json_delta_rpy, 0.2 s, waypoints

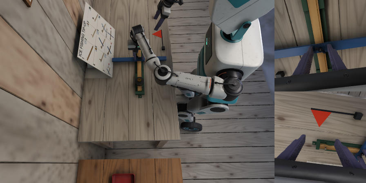R 438 -299 123, 34 5 -94, -15 99 0, 89. L 522 -54 47, 0 0 -100, 99 16 0, 43. Base. Camera 389 613 1074, 10 -37 -92, -99 -16 -4

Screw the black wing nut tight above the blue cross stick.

{"right": {"position": {"x": 0.1, "y": -0.1, "z": 0.5}}, "left": {"position": {"x": -0.2, "y": 0.1, "z": 0.3}, "rotation": {"roll": 0.0, "pitch": -0.2, "yaw": 50.3}}, "base": {"forward": 0.3, "left": 0.0, "turn_left": 0.0}}
